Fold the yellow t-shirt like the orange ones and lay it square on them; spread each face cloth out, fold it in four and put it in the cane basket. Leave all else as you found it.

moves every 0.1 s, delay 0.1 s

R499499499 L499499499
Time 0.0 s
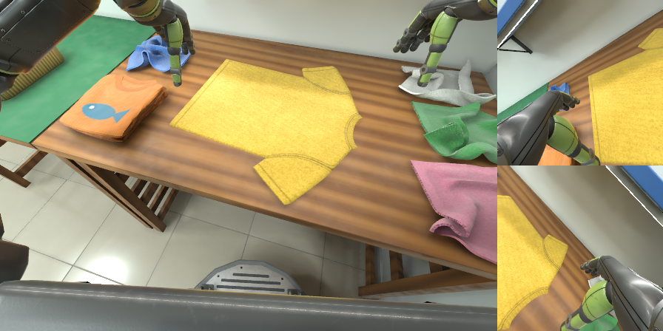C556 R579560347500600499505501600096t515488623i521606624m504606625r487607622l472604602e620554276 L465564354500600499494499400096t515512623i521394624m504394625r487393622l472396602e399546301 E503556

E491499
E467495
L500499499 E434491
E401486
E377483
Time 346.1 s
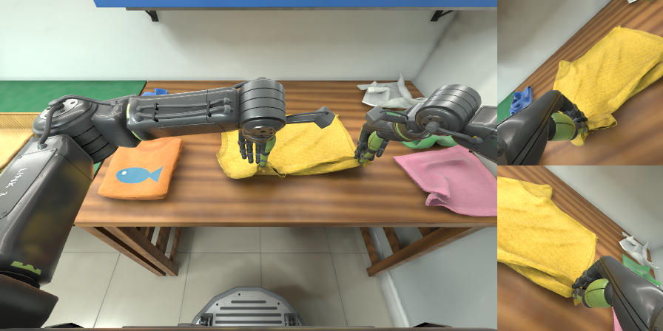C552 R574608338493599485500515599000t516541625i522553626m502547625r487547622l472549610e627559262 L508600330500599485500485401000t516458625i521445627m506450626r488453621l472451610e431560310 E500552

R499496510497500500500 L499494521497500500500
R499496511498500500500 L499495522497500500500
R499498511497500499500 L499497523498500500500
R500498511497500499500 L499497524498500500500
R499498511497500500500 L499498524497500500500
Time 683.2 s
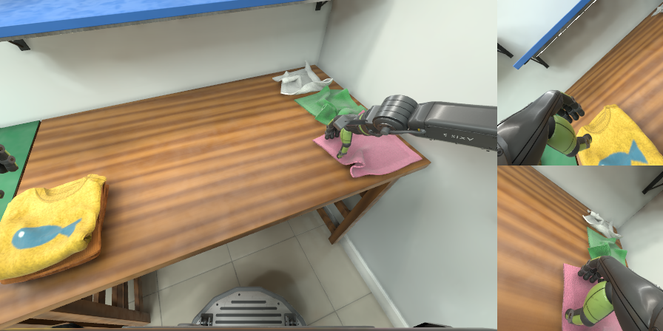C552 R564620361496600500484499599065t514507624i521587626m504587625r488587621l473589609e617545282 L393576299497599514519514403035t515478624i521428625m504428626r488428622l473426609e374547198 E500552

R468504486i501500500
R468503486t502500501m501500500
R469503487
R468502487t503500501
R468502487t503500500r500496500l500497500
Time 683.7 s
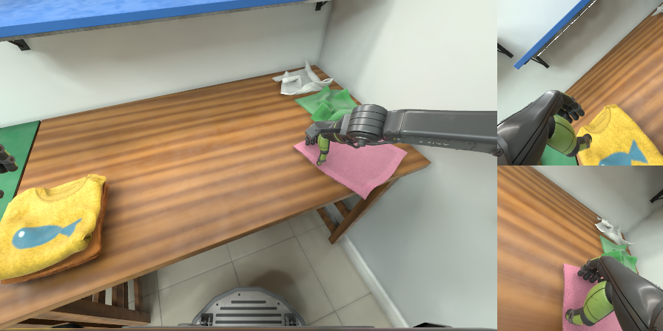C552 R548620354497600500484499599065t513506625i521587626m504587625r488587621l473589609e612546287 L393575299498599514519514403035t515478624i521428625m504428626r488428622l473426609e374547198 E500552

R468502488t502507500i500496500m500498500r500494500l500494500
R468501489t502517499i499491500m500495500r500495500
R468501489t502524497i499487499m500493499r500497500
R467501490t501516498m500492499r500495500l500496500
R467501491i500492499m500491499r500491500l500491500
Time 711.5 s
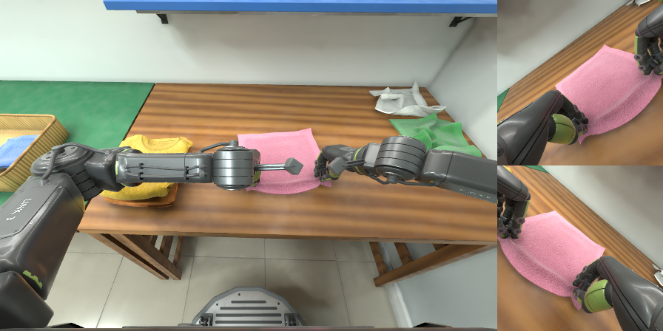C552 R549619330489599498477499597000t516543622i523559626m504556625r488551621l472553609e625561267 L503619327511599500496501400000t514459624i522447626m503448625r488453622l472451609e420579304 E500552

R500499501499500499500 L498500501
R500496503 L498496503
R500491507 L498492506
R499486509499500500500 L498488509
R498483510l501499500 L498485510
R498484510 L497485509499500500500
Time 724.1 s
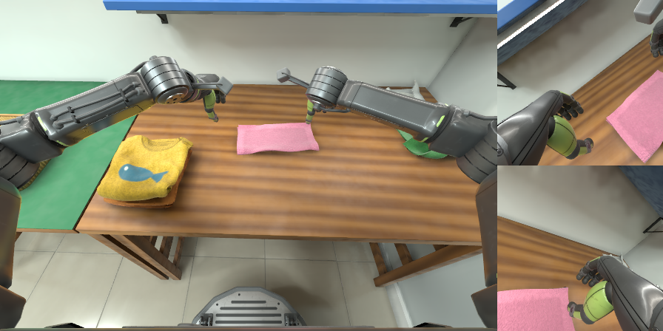C552 R548604378501598520553483583044t515517624i521576625m504577625r487577622l473579609e597561299 L477592369515597521481524405049t515485624i521421625m504421625r488420621l473418609e400563297 E500552

R499500495498516501500 L478491485499501501500
R499501495498516501500 L477492485499502501500
R499501495498516501500 L476491486
R500502495498516501500e486494507 L475491485499502501500
R500503495498515502500e487489507 L474492485
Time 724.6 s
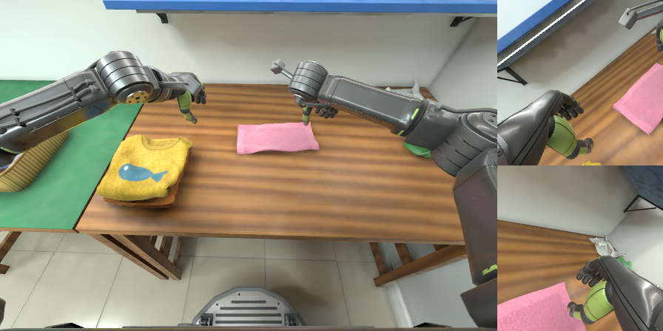C552 R548605375504599516576487564044t515517624i521576625m504577625r487577622l473579609e589561303 L465588362514597521478523405049t515485624i521421625m504421625r488420621l473418609e389560288 E500552

R500503495498515502500e486490507 L473492485499501501500
R500505495498516502500e486492506 L473492484499501501500
R499505496498515503500e486491506 L472491485499502501500
R499505497498515503500e486493505 L471492485
R500505497499515503500 L470492484498501501500
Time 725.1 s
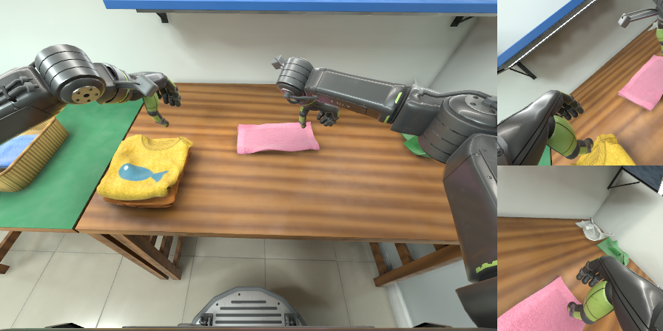C552 R548607373503599511592492539044t515517624i521576625m504577625r487577622l473579609e582556307 L449583354513597519475521406049t515485624i521421625m504421625r488420621l473418609e379556276 E500552

R500505497499515503500e487499504 L469492484498501501500
R500507497499514503500e487499504 L469493484498501501500
R500505498499513503500e487499504 L472494485
R500506497499511503500e490499503 L475494487499501501500
R500505498500509502500e492498502 L481496490
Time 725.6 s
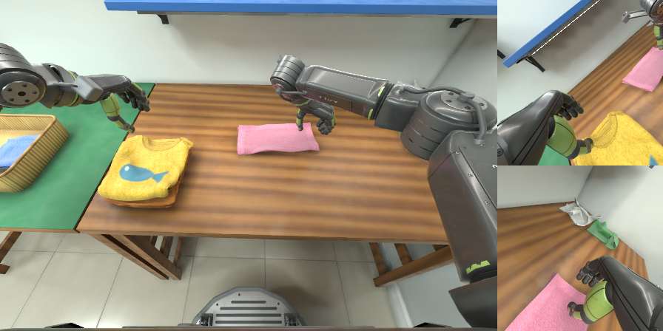C552 R547612372501600509599498514044t515517624i521576625m504577625r487577622l473579609e575556309 L433581346512598516473519406049t515485624i521421625m504421625r488420621l473418609e371554261 E500552

R500502499500506501500e494497501 L487496493
L494497496499500500500
hold
hold
hold
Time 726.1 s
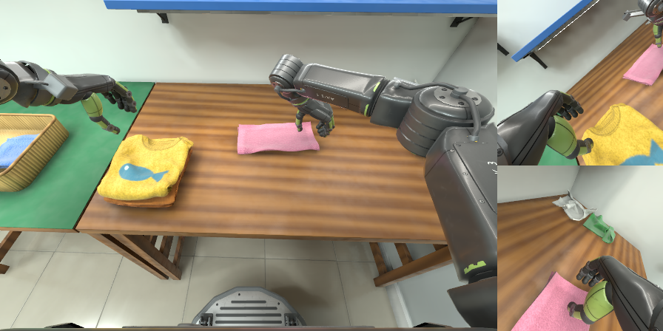C552 R547612372500600508600499507044t515517624i521576625m504577625r487577622l473579609e573554310 L428580343512598515472517405049t515485624i521421625m504421625r488420621l473418609e369553255 E500552

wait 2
R502499499 L502499499
hold
R502500499 L502499498
hold
L501499499
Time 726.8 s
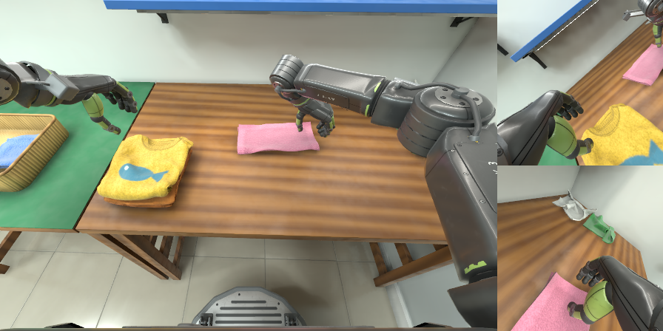C552 R547612372500600508600499507044t515517624i521576625m504577625r487577622l473579609e573554310 L428580343511598514473517405049t515485624i521421625m504421625r488420621l473418609e369553255 E500552

hold
R501501499
R501504499
R502509500
R502512500
R502512500
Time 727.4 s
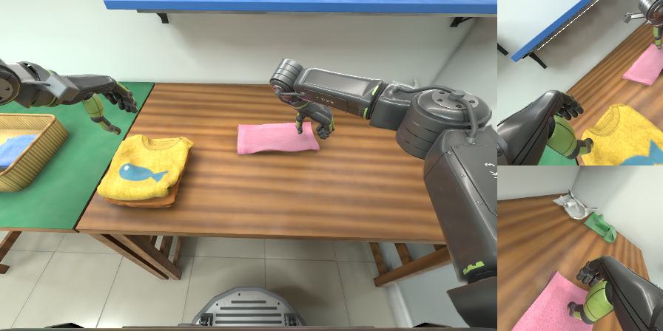C552 R548615372500600508600499507044t515517624i521576625m504577625r487577622l473579609e573555310 L428580343511598514473517405049t515485624i521421625m504421625r488420621l473418609e369553255 E500552

R502511500
R501510500
R501508500
R501508499t500500501
R502506499t501500501
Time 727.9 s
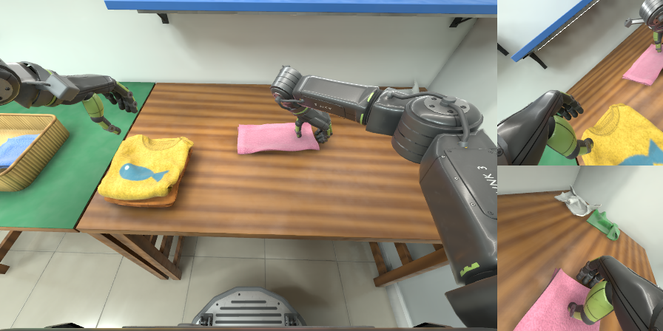C552 R548620373499600509600500507044t514518624i521576625m504577625r487577622l473579609e572558310 L428580344512598515473517405049t515485624i521421625m504421625r488420621l473418609e369553256 E500552

R502505499
R501505499t501500501
R501504499
hold
R501504498
R501503498
Rt502500500
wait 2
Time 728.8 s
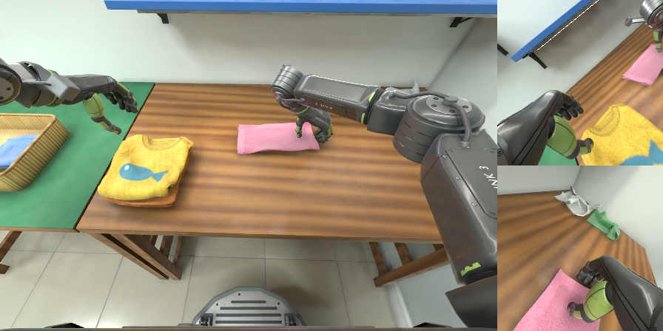C552 R548619373499600509600500507044t515517624i521576625m504577625r487577622l473579609e573558310 L428580344512598515473517405049t515485624i521421625m504421625r488420621l473418609e369553256 E500552

hold
Rt501505500i500495500m500495500r500495500l500495500
R499503499t500505500
R498503499i500495500m500495500r500495500l500495500
R499503499t500505500i500495500m500495500r500495500l500495500
R499503498i500495500m500495500r500495500l500495500
R499504498t501504500i500495500m500495500r500495500l500495500
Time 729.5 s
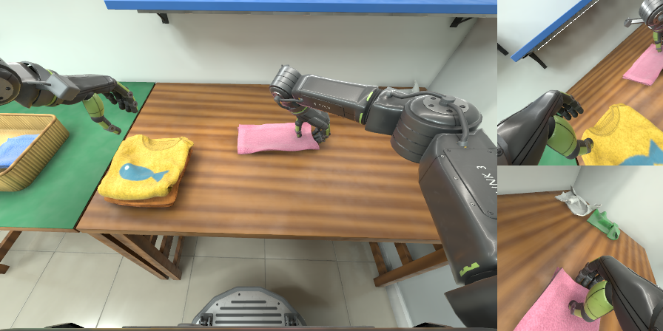C552 R547619373499600509600500507033t514521624i521569625m504570626r487570622l472571609e572558310 L428580344512598515473517405049t515485624i521421625m504421625r488420621l473418609e369553256 E500552

R498503498t501505500i500495500m500494500r500495500l500495500
R498503498i500495500m500495500r500495500l500495500
R498503499t500504500i500495500m500494500r500494500l500495500
R499503499t500504500i500495500m500494500r500494500l500495500
R499504498t501504500i500495500m500494500r500494500l500495500
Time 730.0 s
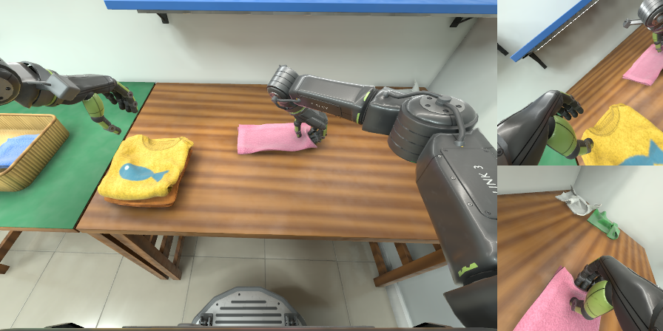C552 R546619373500600509600500507020t514527624i521562626m504561626r487562622l472564609e571558310 L428580344511598515473517405049t515485624i521421625m504421625r488420621l473418609e369553256 E500552

R499504498t501504500i500494500m500494500r500494500l500495500
R498503498t501505500i500494500m500494500r500494500l500495500
R498503499i500494499m500494499r500494500l500495500
Rt500505500i500493499m500493499r500494500l500495500
R499504499500500500500t500505500i500494499m500493499r500494500l500495500
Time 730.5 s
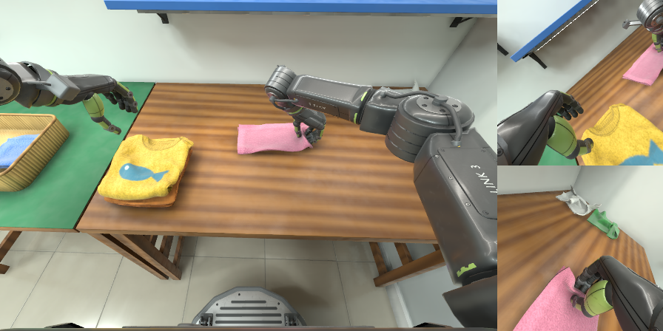C552 R545619372500600509600500507008t514531624i521555626m504554626r487553622l472556609e570558311 L428580344511598515473517405049t515485624i521421625m504421625r488420621l473418609e369553256 E500552

Rt501501500i500494499m501493499r500495499l500495500
R499504498t501503499m501496498l500496500
Rt502519494i499490496m501492496
R499503499t504534486i498482492m501489493
Rt506544478i497477488m501485492
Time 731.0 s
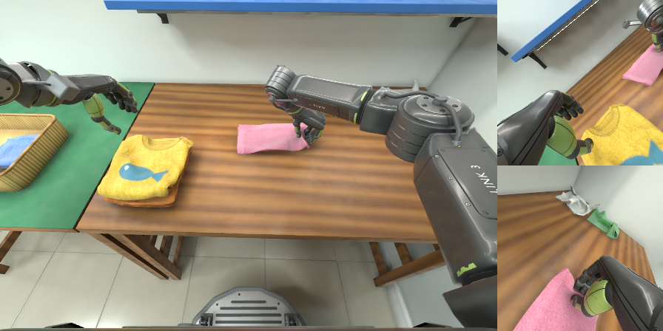C552 R544619372500600509600500507005t515532624i521552626m504552627r487548621l472550609e570558311 L428580344511598515473517405049t515485624i521421625m504421625r488420621l473418609e369553256 E500552

hold
hold
Ri497476488m499484491
Rt505541478
R500499499m499483491
R498498498
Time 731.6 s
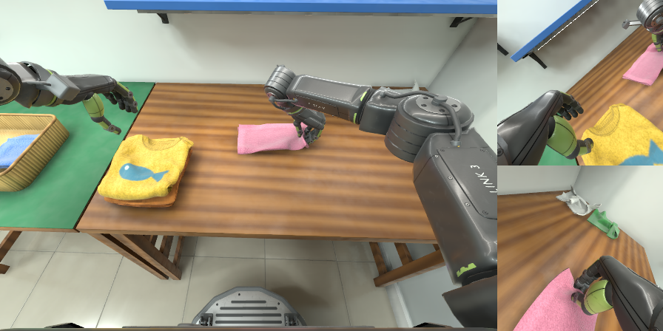C552 R544619372500600509600500507002t515535624i521552626m505552627r487548621l472549609e569558310 L428580344511598514473517405049t515485624i521421625m504421625r488420621l473418609e369553256 E500552

R496496498i497475488
R493491498m501483491
R492487498t506541478
R492486498i497475487
R491486499i497475487
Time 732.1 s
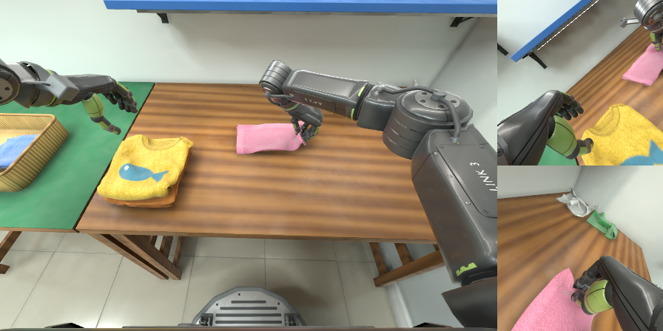C552 R541615372500600509600500507001t515536624i521551626m504551627r487547621l472549609e568556311 L428580343512598514473517405049t515485624i521421625m504421625r488420621l473418609e369553255 E500552

R491487499
R490488498
R490489498
R489489498
R489489498e489490501 Le500500501
